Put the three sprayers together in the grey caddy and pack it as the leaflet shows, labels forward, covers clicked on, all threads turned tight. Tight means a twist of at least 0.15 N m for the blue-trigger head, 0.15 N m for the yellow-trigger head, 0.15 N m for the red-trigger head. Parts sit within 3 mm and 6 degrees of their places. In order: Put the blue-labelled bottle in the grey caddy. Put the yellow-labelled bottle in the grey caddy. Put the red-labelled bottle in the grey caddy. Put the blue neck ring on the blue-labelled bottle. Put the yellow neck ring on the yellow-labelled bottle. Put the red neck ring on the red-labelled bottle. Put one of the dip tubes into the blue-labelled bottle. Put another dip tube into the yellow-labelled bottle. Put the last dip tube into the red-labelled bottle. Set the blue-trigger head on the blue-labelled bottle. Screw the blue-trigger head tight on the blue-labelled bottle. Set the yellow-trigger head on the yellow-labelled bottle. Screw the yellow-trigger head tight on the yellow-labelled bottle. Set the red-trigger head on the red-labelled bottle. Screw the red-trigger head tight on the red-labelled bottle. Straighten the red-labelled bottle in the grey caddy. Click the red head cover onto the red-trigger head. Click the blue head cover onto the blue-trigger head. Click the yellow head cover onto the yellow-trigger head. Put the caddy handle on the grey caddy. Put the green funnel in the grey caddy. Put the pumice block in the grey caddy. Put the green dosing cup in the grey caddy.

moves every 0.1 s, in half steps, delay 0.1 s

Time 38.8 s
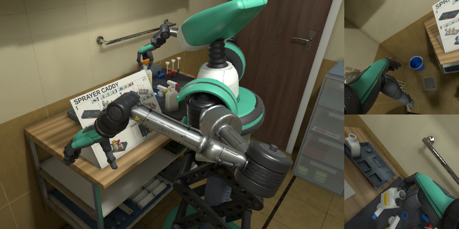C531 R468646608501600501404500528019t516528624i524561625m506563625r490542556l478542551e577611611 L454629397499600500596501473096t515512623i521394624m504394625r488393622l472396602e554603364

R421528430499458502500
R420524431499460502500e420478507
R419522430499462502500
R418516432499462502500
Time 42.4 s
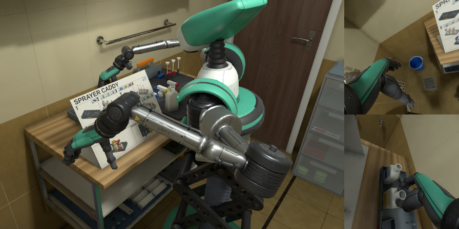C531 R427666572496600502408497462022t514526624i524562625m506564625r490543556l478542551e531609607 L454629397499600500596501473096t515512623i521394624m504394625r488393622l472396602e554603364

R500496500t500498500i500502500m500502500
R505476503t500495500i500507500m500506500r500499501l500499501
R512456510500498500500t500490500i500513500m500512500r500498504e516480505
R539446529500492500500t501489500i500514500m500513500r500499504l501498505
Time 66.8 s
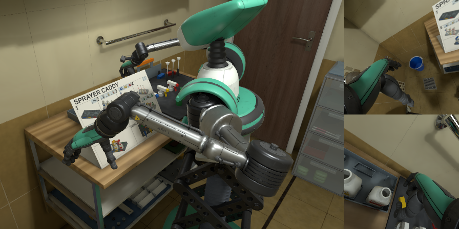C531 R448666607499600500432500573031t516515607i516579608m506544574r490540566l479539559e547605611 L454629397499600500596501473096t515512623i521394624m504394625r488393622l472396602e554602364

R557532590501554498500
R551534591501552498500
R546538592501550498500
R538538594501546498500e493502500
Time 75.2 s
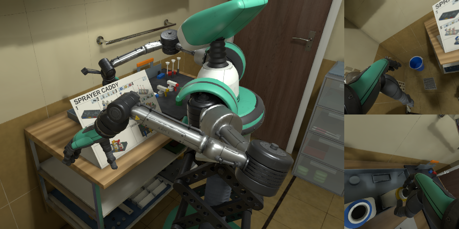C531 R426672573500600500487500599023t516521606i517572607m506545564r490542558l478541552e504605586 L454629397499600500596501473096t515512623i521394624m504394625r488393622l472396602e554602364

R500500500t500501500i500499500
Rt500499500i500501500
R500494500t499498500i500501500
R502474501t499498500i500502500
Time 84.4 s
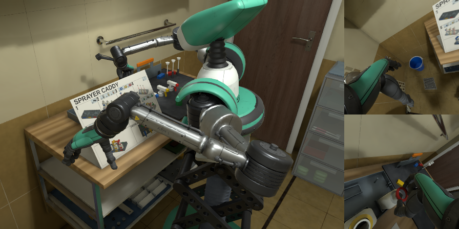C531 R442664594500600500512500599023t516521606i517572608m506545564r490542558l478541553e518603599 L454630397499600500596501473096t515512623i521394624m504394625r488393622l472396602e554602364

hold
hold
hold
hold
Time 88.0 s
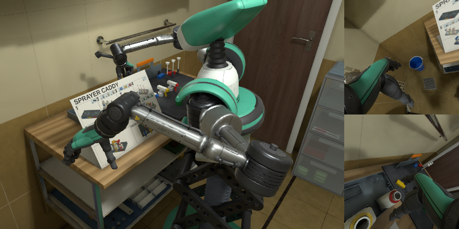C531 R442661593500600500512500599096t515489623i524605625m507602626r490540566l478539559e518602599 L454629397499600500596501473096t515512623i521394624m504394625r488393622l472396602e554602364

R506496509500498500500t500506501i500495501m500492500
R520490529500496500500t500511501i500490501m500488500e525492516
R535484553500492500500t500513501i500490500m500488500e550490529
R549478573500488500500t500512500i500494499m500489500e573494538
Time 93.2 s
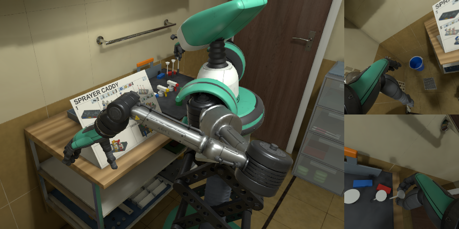C531 R517666706500600500459500591017t515531624i524562625m506563625r490540566l478539560e571612612 L454629397499600500596501473096t515512623i521394624m504394625r488393622l472396602e554602364

Rr500500497l501500497
Rt500511497m500494498r500500497
Ri499495498r500500497l501500498
Rr500500497l500500498
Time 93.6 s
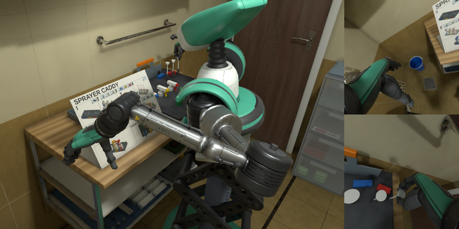C531 R517666706500600500459500591013t515534623i524561625m507563624r490540562l479540556e571612612 L454629397499600500596501473096t515512623i521394624m504394625r488393622l472396602e554602364

Rm499494498r500500497l500500498
hold
R500494500i499495499r500501497l500501498
R500484500
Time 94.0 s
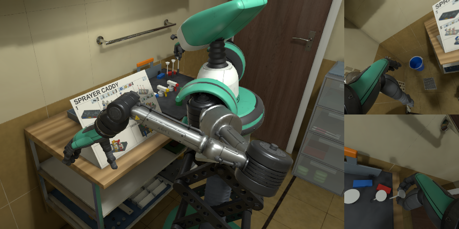C531 R517666706500600500459500591013t515534623i524561624m506562624r490540559l479540554e571612612 L454629398499600500596501473096t515512623i521394624m504394625r488393622l472396602e554602364

R498472499
R499462497m500494498r500501499l500501498
R500454500
R500450500
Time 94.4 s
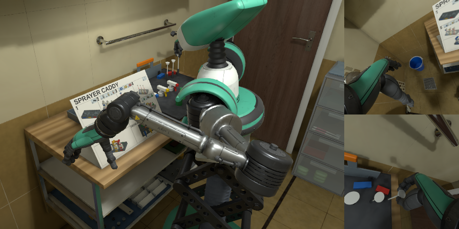C531 R517659706500600500459500591013t515534623i523561625m506562625r490541557l478541552e571611612 L454629398499600500596501473096t515512623i521394624m504394625r488393622l472396602e554602364

R498450499r499501499
R498452499
R500462500
R500476500
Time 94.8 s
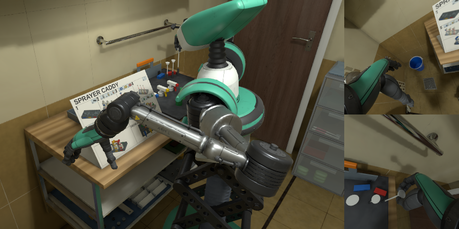C531 R517649706500600500459500591013t515534623i523561625m506562625r490542556l478541551e571610612 L454629397499600500596501473096t515512623i521394624m504394625r488393622l472396602e554602364

R500488500
hold
hold
hold
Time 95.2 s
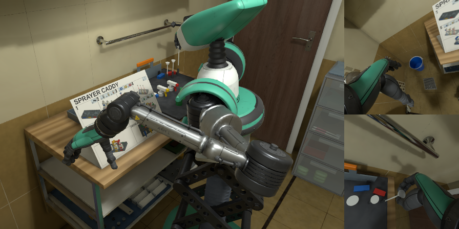C531 R517647706500600500459500591013t515534623i523561625m506562625r490542556l478541551e570609612 L454629398499600500596501473096t515512623i521394624m504394625r488393622l472396602e554602364

R496496476
R492494448501498498500
R492492419
R489490401502496501500
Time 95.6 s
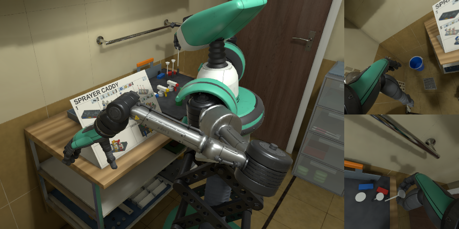C531 R516646699501600501458500591013t515534623i523561625m506562625r490542556l478541551e576611611 L454629398499600500596501473096t515512623i521394624m504394625r488393622l472396602e554602364

R485488392
R481488391500494500500
R473490393e535518482
R463492397498496499500e522516488
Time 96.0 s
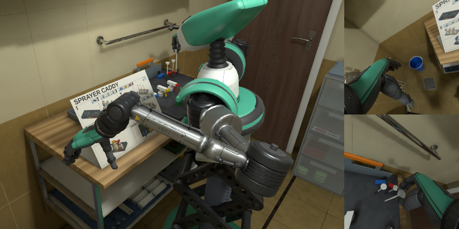C531 R513644677500600503455498589013t515534623i523561625m506562625r490542556l478541551e590616606 L454629397499600500596501473096t515512623i521394624m504394625r488393622l472396602e554602364

R454490400498496499500e508508495
R450490403498496499500
R443490406497496501500
R438492407497496501500
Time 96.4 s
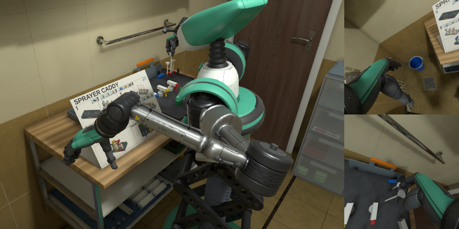C531 R503642657500600503453497588013t515534623i523561625m506562625r490542556l478541551e593618605 L454629397499600500596501473096t515512623i521394624m504394625r488393622l472396602e554602364

R434494409500496500500
R432494413500496500500
R433492415500496500500
R433492415500496500500t499510497r500501499
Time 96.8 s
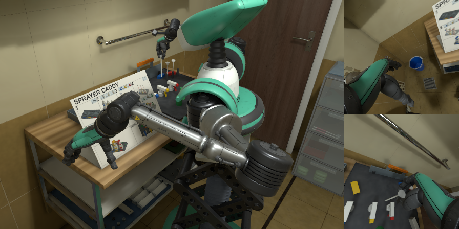C531 R490641638499600503451497587013t515534623i523561625m506562625r490542556l478541551e587615607 L454629397499600500596501473096t515512623i521394624m504394625r488393622l472396602e554602364

R431492414500496500500
R431492414500496500500
R431494414500496500500
R433494415500496500500
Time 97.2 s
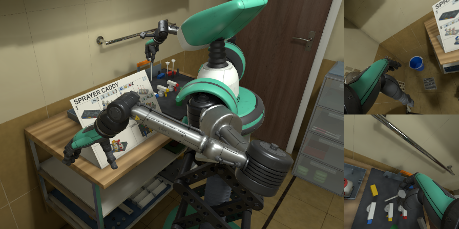C531 R475639620499600504448497586013t514534623i523560625m506562625r490543556l478541551e574610611 L454629397499600500596501473096t515512623i521394624m504394625r488393622l472396602e554602364

R433492415500496500500e415468504 Le500502500
R433492415500496500500
R432490417
R431492414500496500500
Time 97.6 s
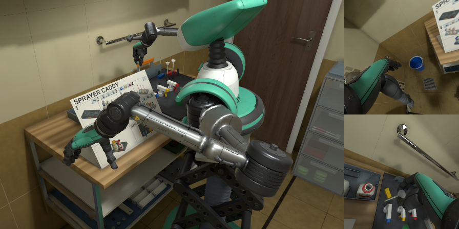C531 R461638602500600504446496584013t514534623i523560625m506562625r490543556l478541551e556604612 L454629397499600500596501473096t515512623i521394624m504394625r488393622l472396602e554602364

R431492414502496501500
R433494415502496501500e409472469
R433492415
R430490416501496503500
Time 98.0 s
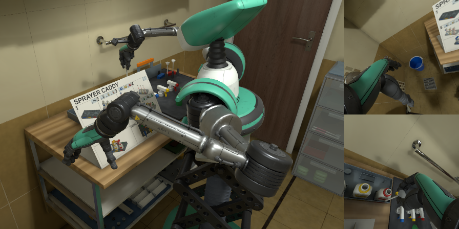C531 R447637584500600505444496583013t514534623i523560625m506562625r490543556l478541551e536598608 L454629398499600500596501473096t515512623i521394624m504394625r488393622l472396602e554602364

R430492416
R429490418500496500500t501510497m500493497
R427488421500496500500e419484437
R425486424502496501500e426482430
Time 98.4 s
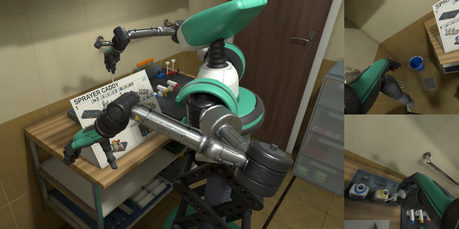C531 R432635566500600505442496581013t514534623i523560625m506562625r490543556l478541551e517595597 L454629398499600500596501473096t515512623i521394624m504394625r488393622l472396602e554602364

R419480433e430484423
R416476445501498503500e437488420
R426480463
R447490479501498503500
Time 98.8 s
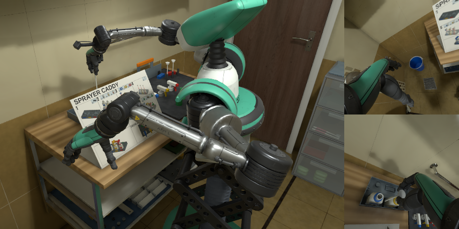C531 R415631552499600506441495581013t514534623i523560625m506562625r490543556l478541551e502592581 L454630397499600500596501473096t515512623i521394624m504394625r488393622l472396602e554603364

R472502492
R490508501
hold
R501502503
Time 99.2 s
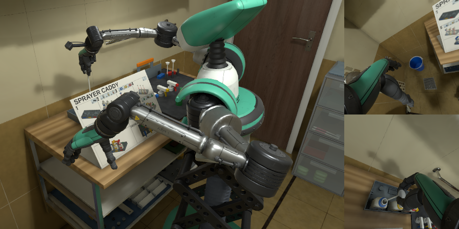C531 R410631550499600506440495580013t514534623i523560625m506562625r490543556l478541551e498592574 L454629397499600500596501473096t515512623i521394624m504394625r488393622l472396602e554603364

hold
hold
R504508500501500503500
R508518503
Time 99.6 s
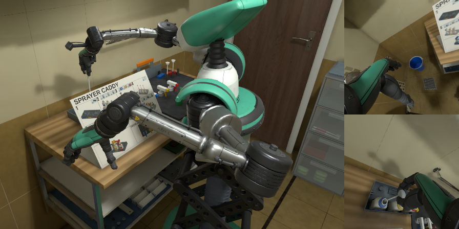C531 R410631550498600506440494580013t514534623i523560625m506562625r490543556l478541551e498592574 L454629397499600500596501473096t515512623i521394624m504394625r488393622l472396602e554603364

R506532501501500503500
R502542501t502510497
R500550500
R500552500
